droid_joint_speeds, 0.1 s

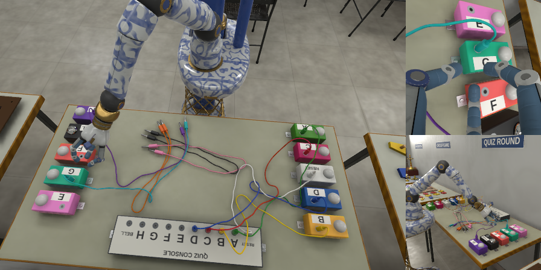R joints 31 44 -8 103 -9 -13 96, 578 -395 108, 57 -46 -68, -55 -83 10, 32, tips 0 -26 146, 22 12 146, -18 12 146. Torso joints 528. Base. Camera 857 22 844, -49 -1 -87, -7 100 3

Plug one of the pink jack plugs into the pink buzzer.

[-0.52, -0.13, -0.43, 0.16, -0.01, 0.27, -0.36, 0.79, 0.000, 0.010, -0.004, 0.000, 0.000, 0.000, 0.000, 0.000, 0.000, 0.000, 0.000, 0.000, 0.00]
